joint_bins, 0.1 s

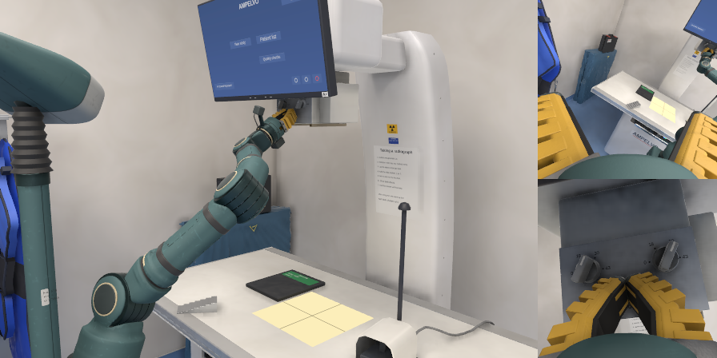R joints -21 -40 -49 98 6 -56 105, 127 -749 693, 1 -83 56, -100 -2 0, 0. L joints -29 -16 -49 97 56 89 101, 388 308 587, 35 -94 -7, -90 -35 24, 87. Torso joints 110. Camera -894 184 689, 76 -63 -14, -64 -77 0

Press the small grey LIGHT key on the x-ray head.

128 128 128 128 128 128 128 0 128 128 128 128 128 128 128 254 128
